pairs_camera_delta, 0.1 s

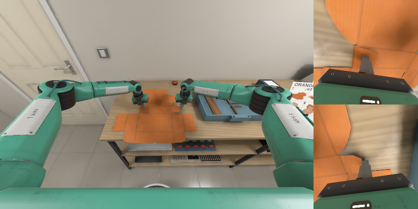R 191 21 820, -3 70 72, 100 2 2, 0. L -100 26 826, 20 68 70, 98 -14 -14, 0. Base. Head 0 46. Camera 1491, 0 -70 -72

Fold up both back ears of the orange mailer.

R: position x=-11 y=-11 z=-11 rotation rx=+0.0 ry=-6.8 rz=+6.3 grip=+1 | L: position x=+0 y=+7 z=+7 rotation rx=-0.1 ry=+0.0 rz=-0.1 | base forward=+0 left=+0 turn_left=+0.0
